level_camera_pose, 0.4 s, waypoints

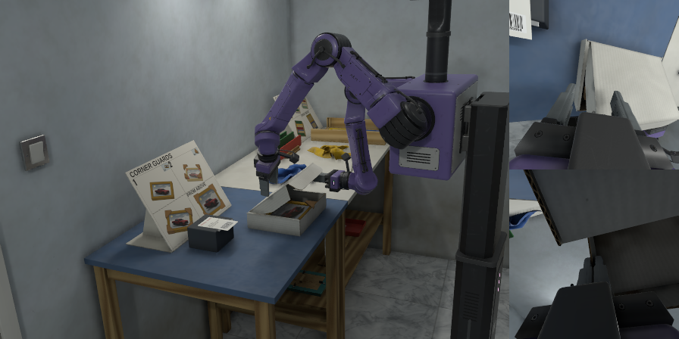R 182 632 1827, -89 0 46, -46 -6 -89, 6. L 18 584 1610, 0 94 35, 43 -32 84, 62. Base. Camera 757, -2 31 95, 100 5 0
R545658707411500546454494411006 L505646652500594535543468584062 B500500500

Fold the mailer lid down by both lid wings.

R545658707411500546454493412000 L503658666515594530541466585080
